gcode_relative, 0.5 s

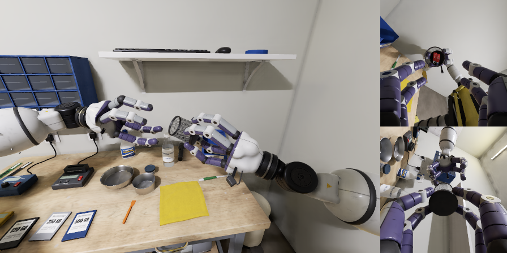R 647 84 302, 29 93 22, -41 -8 91, 51, tips 30 -39 232, 29 37 232, -29 41 233, -29 -42 233. L 626 240 333, -4 -100 -6, -58 -3 81, 110, tips 29 68 235, 29 -68 234, -29 -68 235, -29 68 235. Camera 170 15 526, 91 15 -37, 16 -99 0

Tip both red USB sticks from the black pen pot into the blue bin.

T1 G91 G1 X62.1 Y-35.9 Z-23.6 A6.1 B4.6 C-16.9 S35.7
T2 G91 G1 X2.9 Y43.8 Z4.1
